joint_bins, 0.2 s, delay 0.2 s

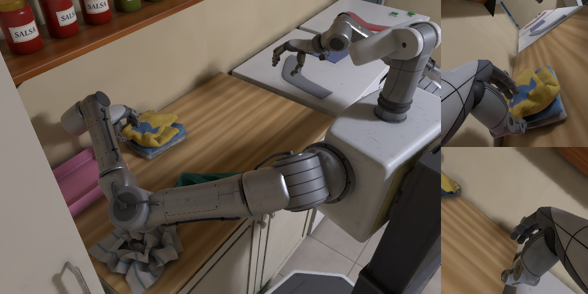R joints 28 67 -8 115 -115 60 -163, 604 -282 192, 32 13 -94, 87 35 34, 59, tips 12 13 134, 25 88 135, 6 89 136, -12 89 131. L joints 46 52 -19 77 102 -73 -50, 732 321 112, 14 -28 -95, -37 88 -31, 48, tips 13 -19 134, 25 -83 135, 7 -83 135, -11 -84 131. Torso joints 708. Base. Camera -223 695 915, 58 -47 -67, -63 -78 0

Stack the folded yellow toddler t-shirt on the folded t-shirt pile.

128 128 128 128 128 128 128 146 128 128 128 128 128 128 128 128 128 128 128 128 125 134 125 144 118 134 152 137 128 129 128 128 127 128 128 127 128 128 127 128 128 128 128 128
